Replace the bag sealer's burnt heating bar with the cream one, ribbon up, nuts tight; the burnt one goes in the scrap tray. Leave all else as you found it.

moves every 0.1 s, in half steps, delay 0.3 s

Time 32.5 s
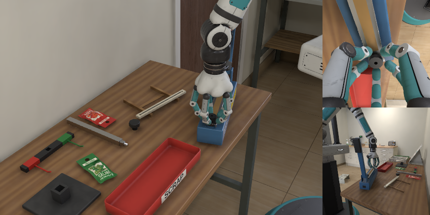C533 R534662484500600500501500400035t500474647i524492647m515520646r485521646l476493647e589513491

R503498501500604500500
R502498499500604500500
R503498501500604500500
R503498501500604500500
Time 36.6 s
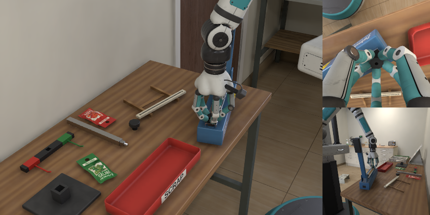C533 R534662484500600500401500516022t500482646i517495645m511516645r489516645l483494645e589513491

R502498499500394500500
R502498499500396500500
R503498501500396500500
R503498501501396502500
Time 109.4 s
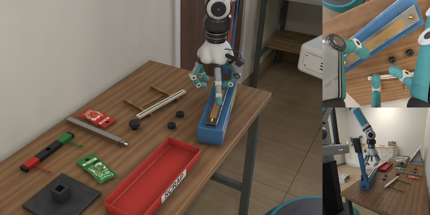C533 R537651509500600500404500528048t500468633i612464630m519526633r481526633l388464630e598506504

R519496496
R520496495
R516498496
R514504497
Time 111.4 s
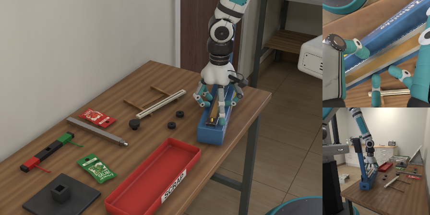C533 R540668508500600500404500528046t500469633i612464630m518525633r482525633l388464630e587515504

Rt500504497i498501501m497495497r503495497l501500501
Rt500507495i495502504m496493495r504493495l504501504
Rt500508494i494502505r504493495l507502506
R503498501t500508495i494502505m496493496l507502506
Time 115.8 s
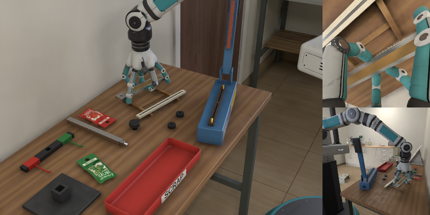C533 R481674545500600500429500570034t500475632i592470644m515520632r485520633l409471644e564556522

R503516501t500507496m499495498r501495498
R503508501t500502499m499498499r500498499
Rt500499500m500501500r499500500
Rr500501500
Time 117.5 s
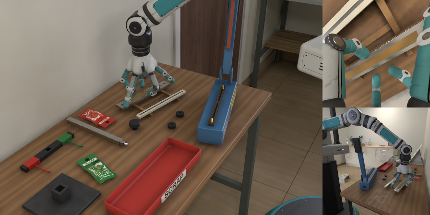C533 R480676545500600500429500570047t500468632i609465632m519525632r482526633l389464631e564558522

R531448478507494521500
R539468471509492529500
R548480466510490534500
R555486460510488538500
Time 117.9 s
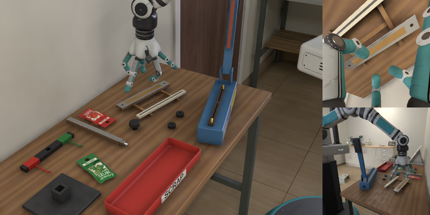C533 R483660543493600502428493569048t500468632i609464632m519526632r481526633l388463629e570541520

R564488455511486540500
R576488448513486539500
R587486442512484534500
R596486439509482520500
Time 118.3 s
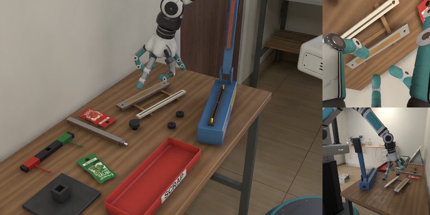C533 R490656538472596507427474563048t500468632i610465632m519526632r481526633l388463629e581523515

R600486441507480505500
R596486446506480485500
R591486454501482469500
R579488460498484460500
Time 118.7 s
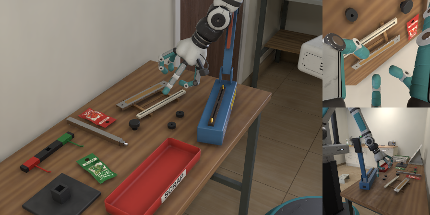C533 R509652524446583510430449550048t500468632i610465632m519526632r481526633l388463629e592511509

R569488468498484455500
R560490473498486455500
R554490477496490456500
R543496483497492463500
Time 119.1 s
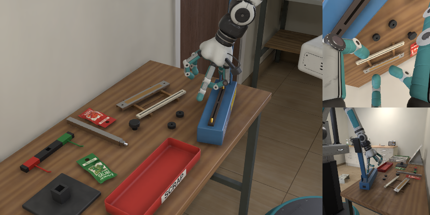C533 R529650514460592505416461539048t500468632i610465632m519526632r481526633l388463629e603503505

R533500486497492470500
R525508491497494479500
R514512497499498487500
R508510498
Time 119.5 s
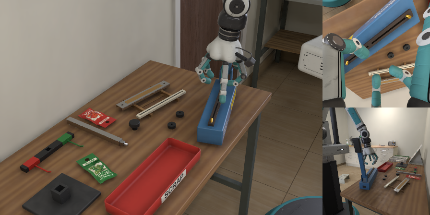C533 R541649508489599501406489531048t500468632i610465632m519526632r481526633l388463629e605502503

R503502498499500498500
hold
hold
R497510504t500501500i503499497m499499500r501499500
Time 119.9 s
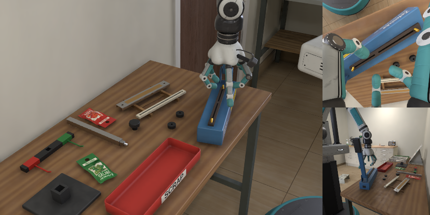C533 R545651507500600500404500529048t500468632i610465632m519526632r481526633l388463629e602504502

R493524504t500504500m497497500r503496500
R489538504t500508500m497496500
R487546505t500509500m497496500r503496500
R487548505m497496500r503496500
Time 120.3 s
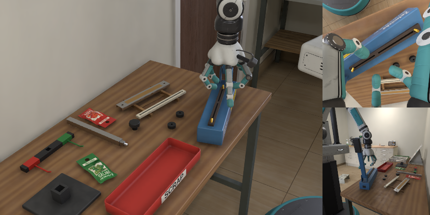C533 R544652507500600500404500528048t500468632i610465632m519526632r481526633l388463629e601504503

R490544503m497496500r503496500
R497536502t500499500m499500500r500499500
R501526502t500502499i502499498m499499499r501498499l501500501
R503520501t500501500i503499497m499499500r501499500l500500499
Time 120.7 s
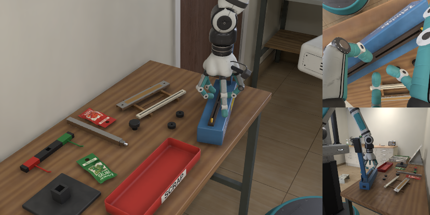C533 R541662508500600500404500528034t500477632i610465632m516521632r485521633l388463629e592511504

R502516499t500504500m497496500r503496500
R502508499t500504501m496493501r505494500l499500499
Rm494492500r503496500
Rt500504500m497496500r503496500
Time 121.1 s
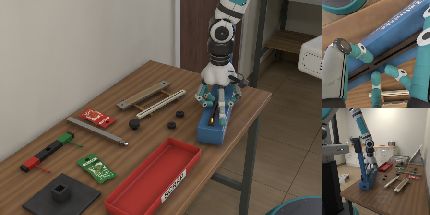C533 R540669508500600500404500528030t500478632i610465632m514520632r486519632l388463630e587515504

Rt500500499m500500499
Rt500503498i501499498m499498498r502497498l502501502
Rt500507495i498500501m497495496r503495496l506502505
R503500501500498500500t500509494i495501504m496493495r504494495
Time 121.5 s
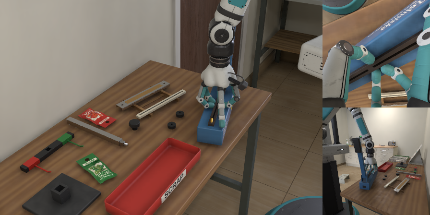C533 R540670508500600500404500528019t500482633i610464632m509513633r490514633l387463629e586516504

Ri495502504r504494495l506502505
Ri494502505r504493495l506502505
Rt500508495m496492495l506502505
R503498501i494502504m497492495l506502505
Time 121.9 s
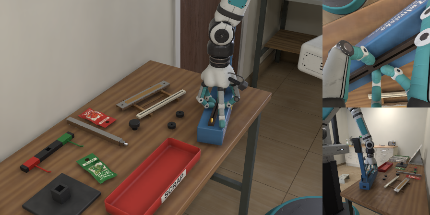C533 R540670508500600500404500528017t500483632i607465634m509514632r491513632l391465632e586516504

R503492501i494502504r502493495l506502505
R502486499
R502480499i494502504r502492495l506502504
R503476501i493502504l506502504
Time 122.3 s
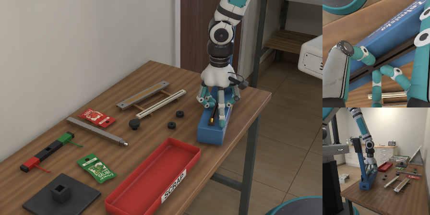C533 R540669508500600499404500528016t500483632i605466636m508513632r492513632l393465634e586516505

R503476501i493502504l507502504
R503474501i494502503m498492495l507502504
R502464499t500509494i495502503
R500456496i496501502r501492495l505501503
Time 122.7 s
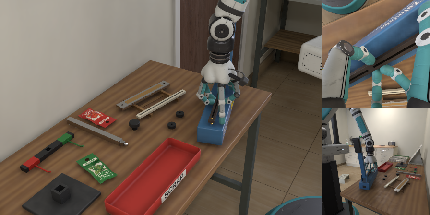C533 R540666508500600500404500528016t500483632i599468640m508513632r492513632l399467639e589513504

R490456483500502500500
R480462468500504500500
R466476448500506500500
R455490429500508500500
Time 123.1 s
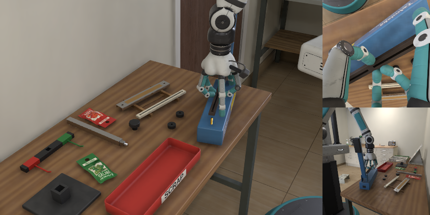C533 R540659508500600500404500528016t500483632i591471644m508513632r492513632l407470643e594509504

R445496414500510500500
R439498408500512500500
R437498405500512500500i499500500m499491495r501491495l499500499
R437498405498510501500
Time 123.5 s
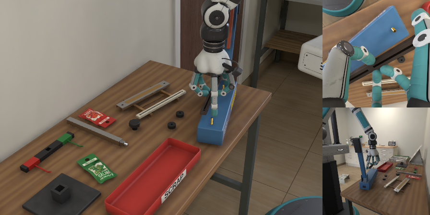C533 R533654497500600500405500532016t500483632i590471645m508513632r492513632l409470645e594509498

R435500406498510501500
R436504407498512501500r500491495l502501501
R438512406498510501500
R438518406498510501500
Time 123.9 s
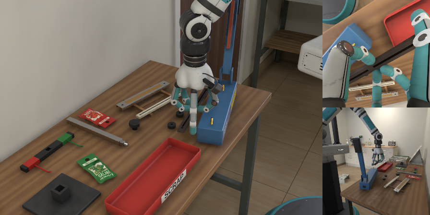C533 R520654479500600501408500539016t500483632i589471645m508513632r492513632l409470645e587516488

R440524410499510503500
R444530417499510503500
R456536433498508501500
R468540451498506501500m500491495
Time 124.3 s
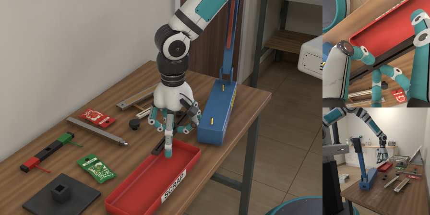C533 R504656456501600500412501547016t500483632i589471645m508513632r492513632l410471645e578527478

R485534474
R495526491
R500512500
R503504501
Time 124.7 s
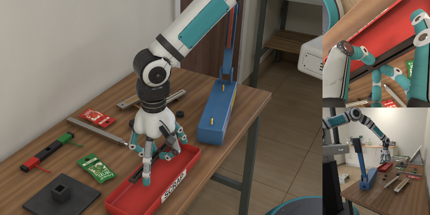C533 R494663442501600500415501552016t500483632i589471645m508513632r492513632l411471645e572543470

Rm501491495r499491495
hold
hold
R501510502
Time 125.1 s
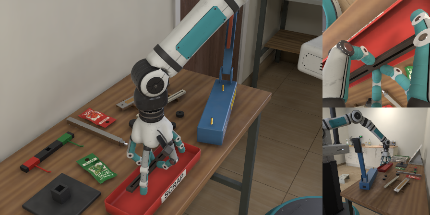C533 R493668439500600500415500553016t500483632i589471645m509513632r492513632l411471645e570546469

R502522503
R504534503
R504538503
R504534503
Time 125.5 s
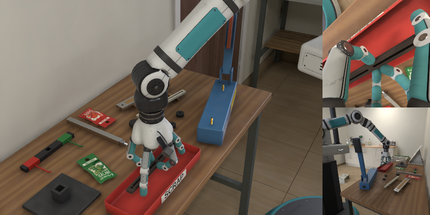C533 R493670439500600500415500553016t500483632i589471645m509513632r492513632l411471645e570546469

R501524502
R501516502
R503512501t500507495m501493496r499493496
R503506501t500502499m500498499r500498499
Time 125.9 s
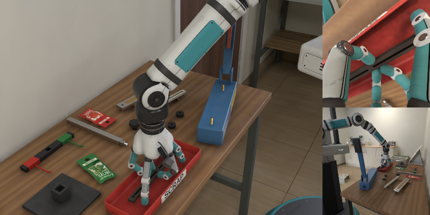C533 R493678440500600500415500553016t500483632i589471645m509513632r492513632l411471645e568551469

Rt500499500m500501500r500501500
hold
Rt500499500m501501500r499501500
Rt500499500m501501500r499501500
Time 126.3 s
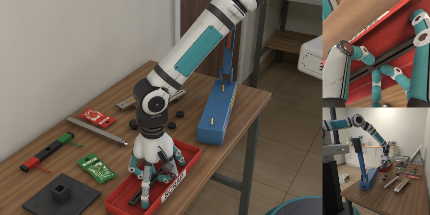C533 R493681440500600500415500553016t500483632i589471645m509513632r492513632l411471645e568554469

Rt500498500m502502500r498502500
hold
hold
R503484501
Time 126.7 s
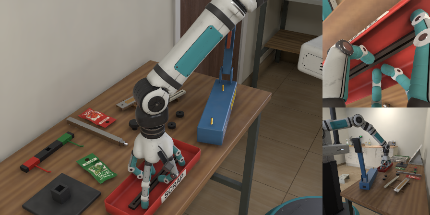C533 R493680440500600500415500553021t500480633i589471645m510515632r491515632l411471645e568554469

R503470501
R503456501i509497495r499501500l491497495
R503450501i516495491m501501500l487496492
R502440499i516495490l485495491
R503434501i514496490r499500500l487496491
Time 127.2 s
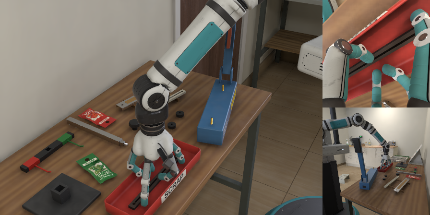C533 R493678440500600500415500553024t500479633i589471645m511516633r490516633l411471645e568551469

R503442501i509497493l489497491
R503456501i507498495l495498495
R503478501
Ri501500499l498499498
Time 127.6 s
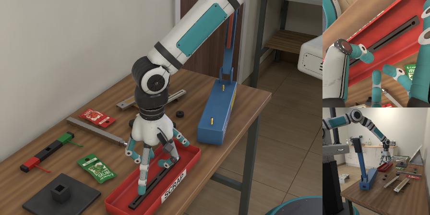C533 R493665440500600500415500553025t500479633i606466635m512517633r489517633l394466636e571543470

Ri501500499
Ri502499498
hold
hold
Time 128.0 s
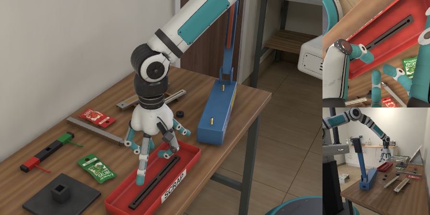C533 R493660440500600500415500553025t500479633i611464631m512517633r488517633l393465635e573540471

Rt500498502m502502502r498502502l496499497
Rt500483511m510513511r490514511
Rt500460517m525534518r475535518
Rt500445512m532544513r468545513l496499496
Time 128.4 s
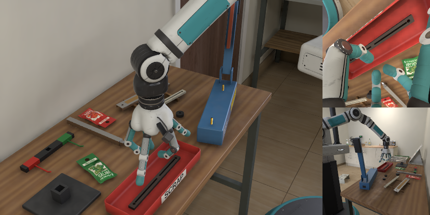C533 R493660440500600500415500553025t500479633i613463629m512517633r488517633l394465635e573540471

Rt500451503m529540503r471540503
Rt500468497m520527496r480527496
hold
hold
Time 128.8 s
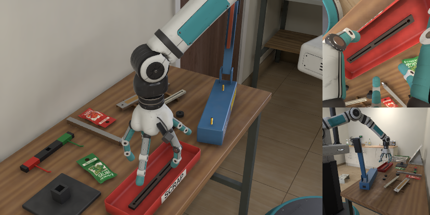C533 R493660440500600500415500553117t500432650i613463629m538553651r462553651l389464631e573540471

hold
R502496508498502505500t500508500m498497500r502497500
R504492519495502512500t500512500m496494500r504494500
R506490531493502520500t500512499m494492500r506492500
